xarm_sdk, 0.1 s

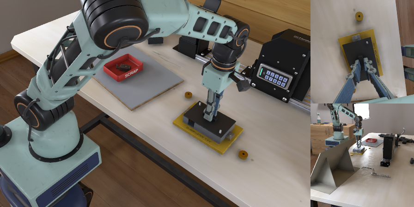R 410 -270 71, 0 1 -100, -100 -1 0, 13. Base. Camera -205 -543 697, 57 46 -68, 65 -76 4
arm.set_servo_cartesian([409.7, -270.2, 70.9, -179.9, 0.7, -89.7])
arm.set_gripper_position(80)
base.move(0.0, 0.0, 0.0)

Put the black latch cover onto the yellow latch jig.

arm.set_servo_cartesian([409.7, -270.2, 68.5, -179.9, 0.7, -89.7])
arm.set_gripper_position(0)
